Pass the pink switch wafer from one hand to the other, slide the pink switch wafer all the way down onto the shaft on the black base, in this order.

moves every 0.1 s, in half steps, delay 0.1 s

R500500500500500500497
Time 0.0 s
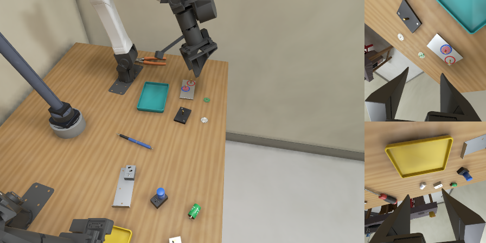C551 R466623262559581501510491599075 L517625409540590484478526594075

R509498516499494497500 L499498502501506498500
R522496542499484494494 L494496505502514497494
R535492572498474489500 L490496508504524493500
R542488594499468487496 L486496510506530492497
R542488606500466486500 L485498512506534492500
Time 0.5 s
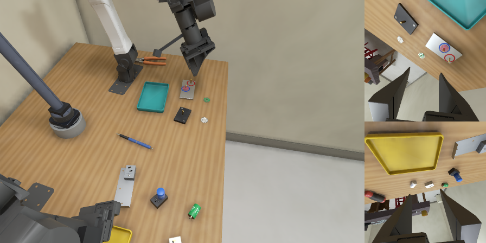C551 R473622275563577510494492599063 L515624410541589481492524597066

R541492610500464486496 L487498513504536491496
R536492614500464486500 L487500513505536489500
R532488613500466486496 L486504510505536489497
R527488617500466486500 L486506510505536489500
R522492617502466487497 L489508509505536489496
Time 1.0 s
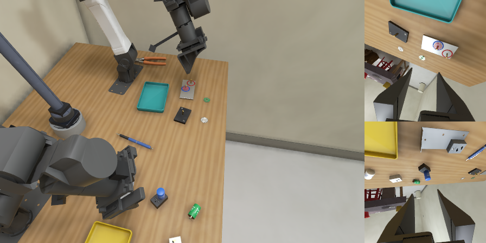C551 R482619305566568532462494592052 L512624413542586472527518595055

R520492617503466488500 L489510509506536487500
R517488621503466488496 L490512510506536487497
R513486623505468486500 L492514509506536487500
R508488627505468486496 L493516507505534486496
R501490624505468486500 L492520509505534486500
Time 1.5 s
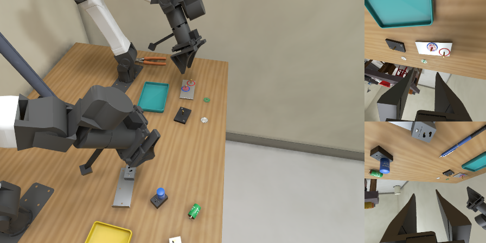C551 R485617335561560552437497578044 L510628415541583463555509583048

R493488624503468488500 L492522509506534485500
R489488613505470489500 L493520507505532486500
R488488600506474492500 L494518505503528488500
R489492570504482493500 L495512504503520492500
R494496537502490497497 L496506502502510497497
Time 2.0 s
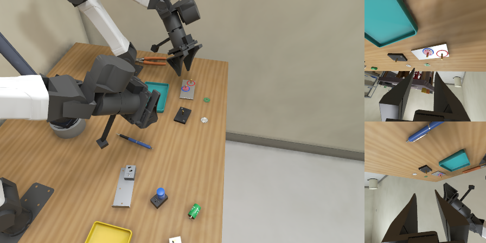C551 R483614357554553565423500564044 L508632417540581458572501569048

L500502500501502498497
L500500500498500499497
hold
hold
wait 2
L503518495503502499500
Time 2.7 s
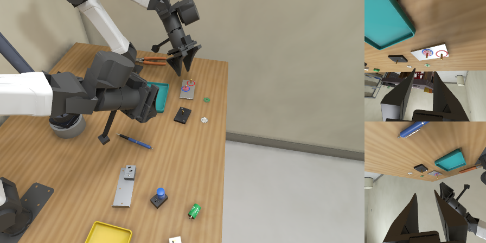C551 R482614358553553566422500563041 L509632417540581457573500568045

L510536490506506499500
L513550487506506499500
L513552487504506501500
L508550491503504499500
L504548493
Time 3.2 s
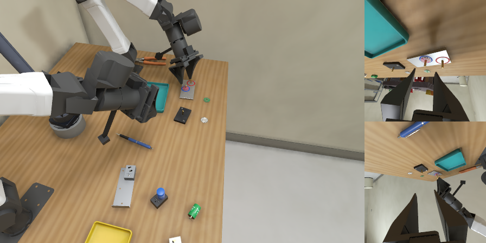C551 R482614358553553566422500563041 L511643414540582458576497565045

L501538496
L501524498
L500512500
hold
hold
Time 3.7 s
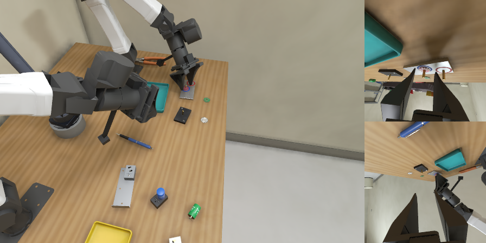C551 R482614358553553566422500563041 L512647414540582458576496565045

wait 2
L497504498502500501497
L499506494
L499506494501500503497
hold
L497504501502500501497
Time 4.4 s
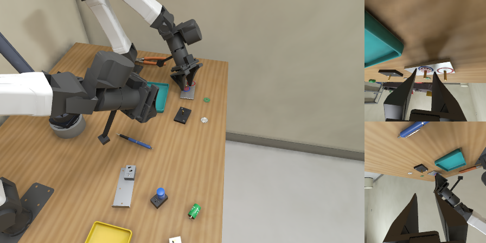C551 R482614358553553566422500563041 L512647413539582458576497565039

hold
L499504502500500500497
hold
L497504501500500500497
hold
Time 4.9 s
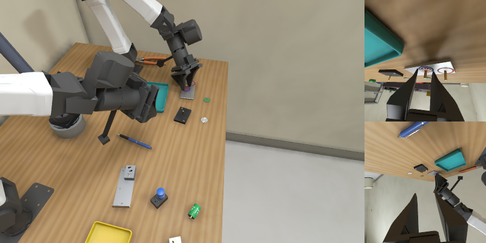C551 R482614358553553566422500563041 L512647413540582458576496565030

L496506499501500503497
hold
L496504502501500503497
L499498502
L500488500
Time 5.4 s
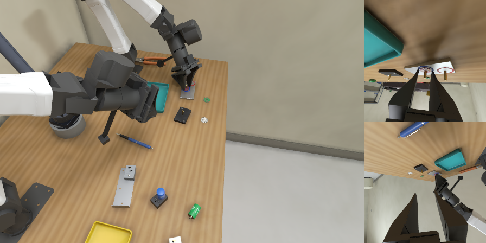C551 R482614358553553566422500563041 L512647413539582458576497565029

L502480501
L501478498
L502478501
L502476501
L499466497
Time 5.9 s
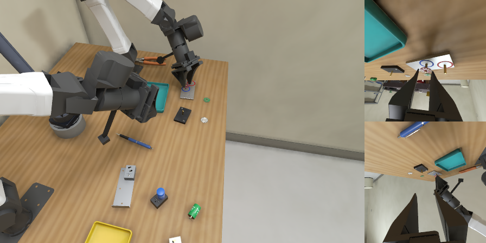C551 R482614358553553566422500563041 L512643413538582458576497565029

L496452495497500501500
L489454478489498509500
L478466458480496518500
L471476444475496526500
L467482439474496528500
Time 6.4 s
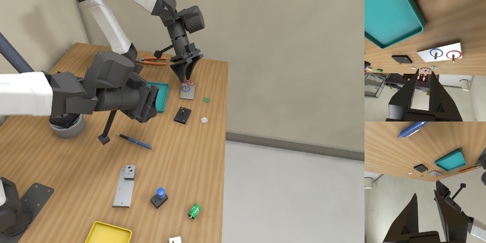C551 R482614358553553566422500563041 L508634406531581450574513566029

L468482437472496527500
L467482439472496527500
L468482437472494527500
L468484437473494530500
L467484439474496528500
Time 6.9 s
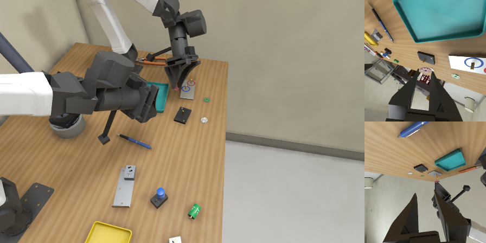C551 R482614358553553566422500563041 L500630390514571431563547562029

L466484440473496530500
L464482439471496529500
L464484439471496529500
L465484438474496528500
L467484439474496528500
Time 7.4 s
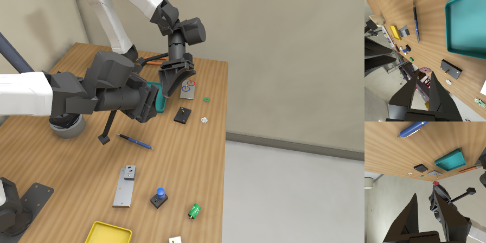C551 R482614358553553566422500563041 L492626377503557418549571551029

L469484443475496526500
L471484454477496523500
L480488469485498514500
L488492485491500506500
hold
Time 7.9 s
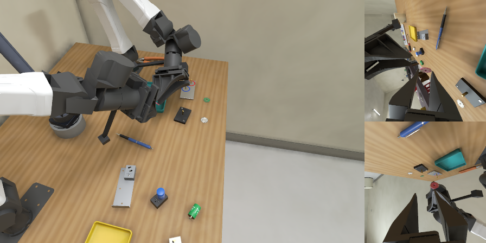C551 R482614358553553566422500563041 L487623367498544410535584540029

hold
hold
R504504519502500501500
R504512537503502502500
R505516547505504503500
R503516548507504504500
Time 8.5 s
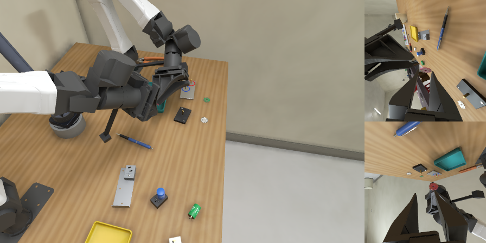C551 R483616362553553566423498564041 L487623367498543410535585540029

R509510547
R515508546504502501500
R515504535
R513502521
R509500508
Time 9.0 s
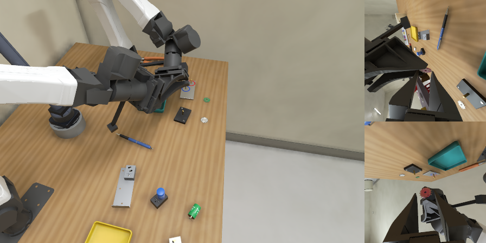C551 R485619372553552567424495565041 L487623367498543410535585540029

hold
hold
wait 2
R500502500500500500497
R498502499500500500496
R497504501
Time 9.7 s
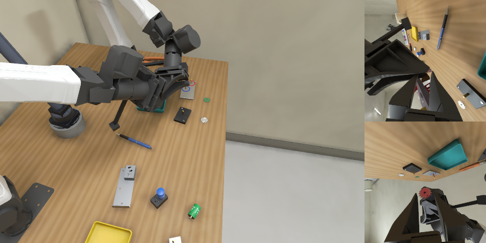C551 R486619372553552567424495565037 L487623367498543410535585540029

R500502500500500500497
hold
R500500500500500500497
hold
R499500502500500500497
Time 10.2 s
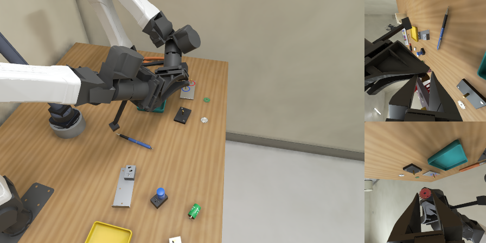C551 R485619372553552567424494565029 L487623367498543410535585540029

hold
hold
L496500499500502500509
hold
hold
L496498499499500502500
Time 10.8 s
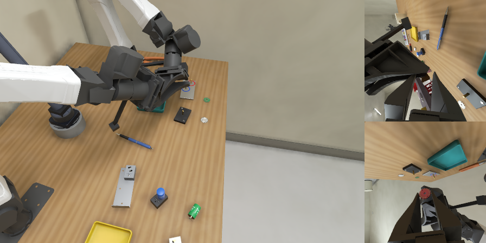C551 R485619372553552567424494565029 L487623367498544410536584540038

hold
L497500501
L501492513
L507478536
R503510495 L517470560505500496500
R505526489496502502500 L526468576512496486500
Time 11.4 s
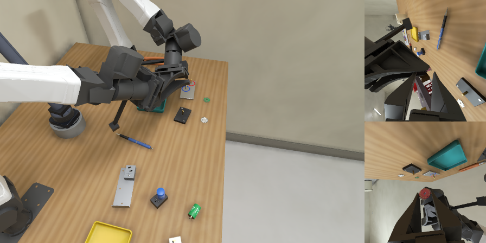C551 R486619372553552567424494565029 L488621371498544410535585540038

R515544488490502508500 L528474577517494478500
R534556492483504510500 L527482574522494474500
R545560494482506512500 L527488571526492472500
R546556497483504510500 L528490570529492469500
R534540496487504508500 L528490570527490467500
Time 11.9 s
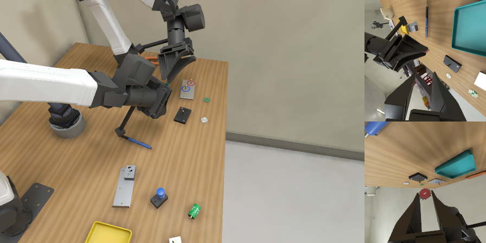C551 R492630370551562560426496567029 L495616389512558420547568556038

R521522497 L529490568527490467500
L529490568526490469500
L530490569527492470500
L529490571527490470500
L527488571527490467500
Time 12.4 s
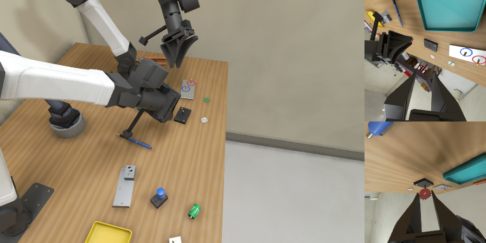C551 R495634370550565557427496568029 L503614408537569438556536574038

L525486570527490467500
L528486570526492469500
L527490564525492474500
L524492557521492476500
L516494540515494481500
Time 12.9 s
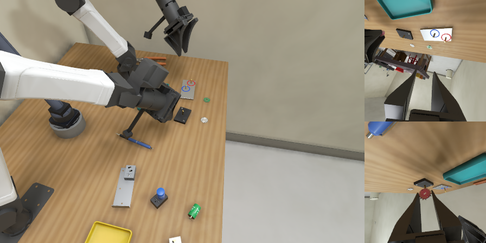C551 R495634370550565557427496568029 L509612424558569456556506583038

hold
L503500507
L501500503503500499500
hold
hold
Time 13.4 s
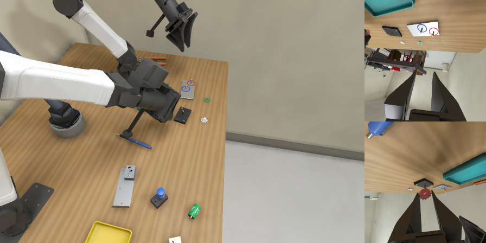C551 R495634370550565557427496568029 L510611426561568460555500583038

R505520496498500499500
R506536492
R503542492498502499500
R501536496
R501528496
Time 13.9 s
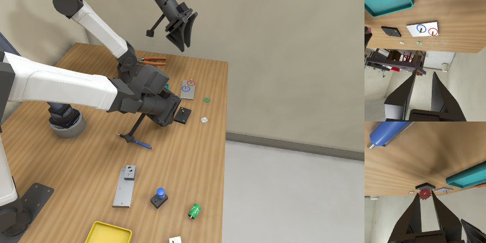C551 R495640369551565556427497569029 L510611426561568460555500584038

R499526494
R494522491499500502500
R492520490495500504500
R491518489494500505500
R492518487493500507500
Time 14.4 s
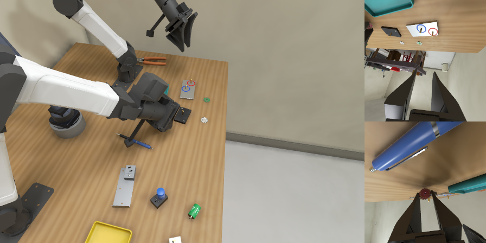C551 R494644368550567555427497569029 L510611426561568460555500584038

R489518488492500509496
R489522488489500509509
R491520489489500509500
R493518488490500508510
R497516491493500507509
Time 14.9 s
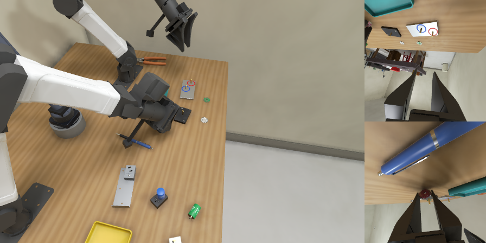C551 R493645367547571553427498568038 L510611426561568460555500584038

R499510494493500507500
R498506499494500505500
R501506496495500504500
R499506497496500502500
hold
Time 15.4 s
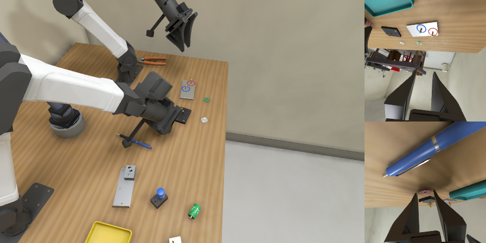C551 R493646367544574550427497569038 L510611426561568460555500584038

hold
R501506496499500502496
hold
R498506499496500502496
hold
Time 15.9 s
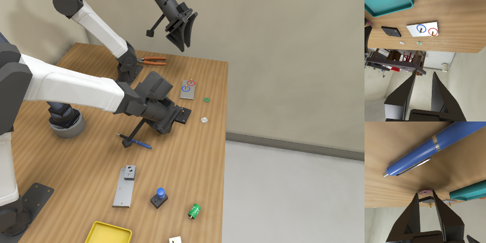C551 R493646367544575550427497569030 L510611426561568460555500584038

R502506497499500502496
hold
R497506501499500502496
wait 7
R501482503
R508458510
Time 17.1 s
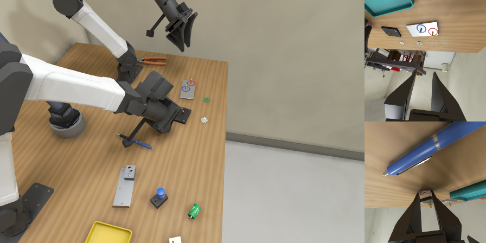C551 R493646367544575549427497569029 L510611426561568460555500584038

R526446530500504500500
R543448551
R553468565501504498500
R557490563
R545508548
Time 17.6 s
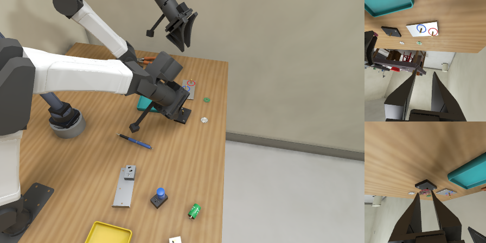C551 R502636377546575549429497570029 L510611426561568460555500584038

R534514532498502503500
R516510516
hold
R501502503
hold
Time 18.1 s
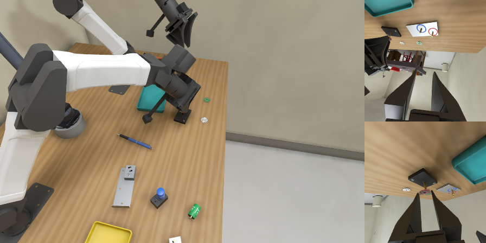C551 R508637382545575548430497571029 L510611426561568460555500584038

hold
R496508502501502498500
R493514503501504496500
R493520500
R497514501
R497514498
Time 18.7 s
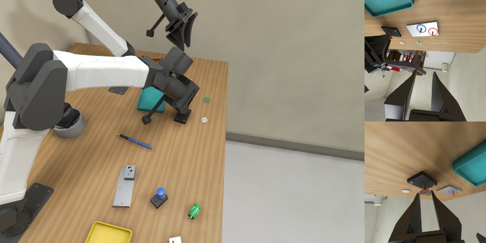C551 R508639383548574548431498572029 L510611426561568460555500584038

R495512497
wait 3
R494510498
R493510500
hold
R494514498
R494518498
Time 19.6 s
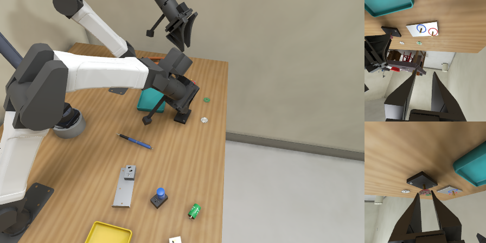C551 R508640383548573548431498572029 L510611426561568460555500584038

R493520500
hold
hold
hold
R496520499
R497528498
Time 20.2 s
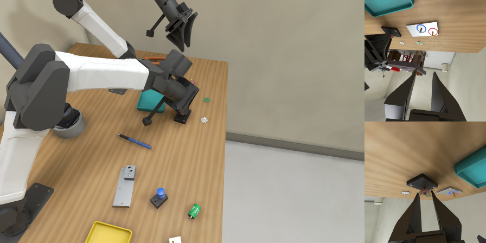C551 R508641383548573548431498572029 L510611426561568460555500584038

R494530498499498502500
R494526498
R494524498
hold
R494522498
hold
R495522497
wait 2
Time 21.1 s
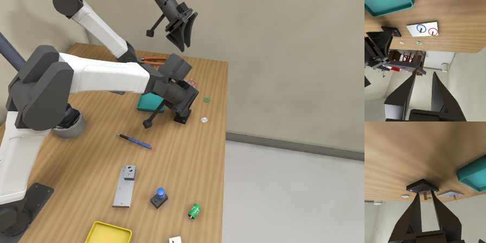C551 R508644383548573548430498572029 L510611426561568460555500584038

R497520498498500503511
R498514496
R499510497
R499502497
R496478492
R487452487
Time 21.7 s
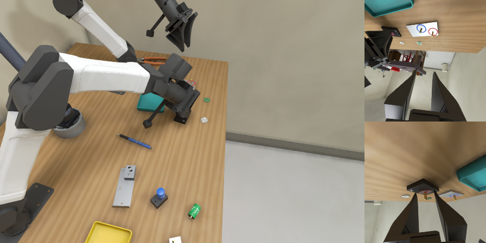C551 R508642382548574548431498572040 L510611426561568460555500584038

R473428472503498499500
R462414460507498493500
R452410450510496492500
R450420449510496492500
R454434450509498494500
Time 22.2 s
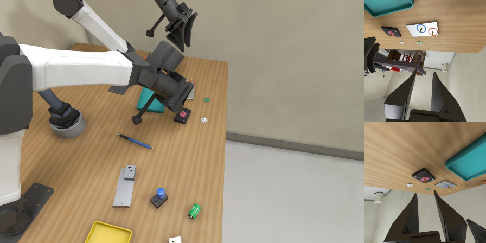C551 R499623373549569552429497571040 L510611426561568460555500584038

R460452456506498495500
R474470470
hold
R497496498
hold
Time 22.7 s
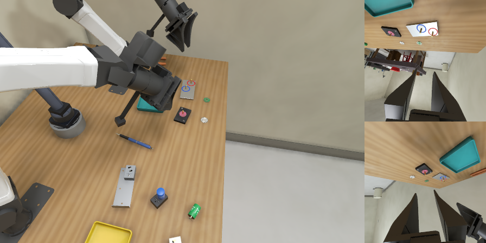C551 R493617367551567554429497570040 L510611426561568460555500584038

hold
hold
hold
hold
hold
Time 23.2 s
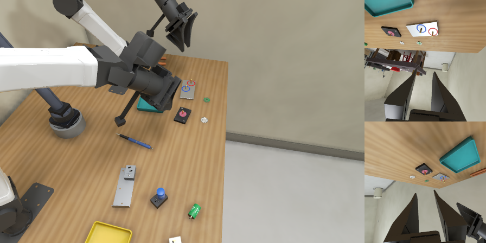C551 R493617367551567554429497570040 L510611426561568460555500584038

hold
hold
hold
hold
hold
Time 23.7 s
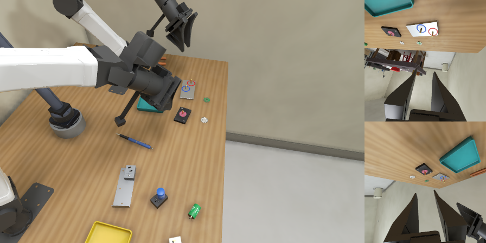C551 R493617367551567554429497570040 L510611426561568460555500584038

done
